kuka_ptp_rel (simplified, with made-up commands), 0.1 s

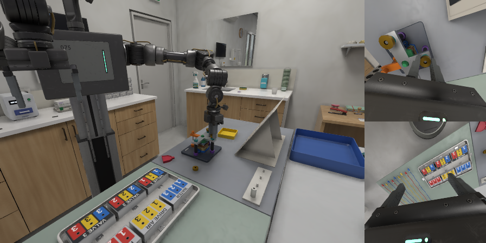R joints 140 12 -134 117 -43 31 -172, 459 -140 387, 0 0 -100, 0 100 0, 110. L joints 81 60 -103 95 -70 -6 19, 468 463 113, 0 0 -100, 97 -26 0, 25. Torso joints 881. Camera 1003 -117 465, -76 55 -33, 60 80 -3

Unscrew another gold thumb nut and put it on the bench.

R: PTP_REL {A1 0.03, A2 -0.01, A3 0.05, A4 0.08, A5 0.00, A6 -0.04, A7 0.09}
L: PTP_REL {A1 -1.21, A2 0.30, A3 1.92, A4 -0.28, A5 -0.62, A6 -0.02, A7 12.52}
L: GRIP(0.0)
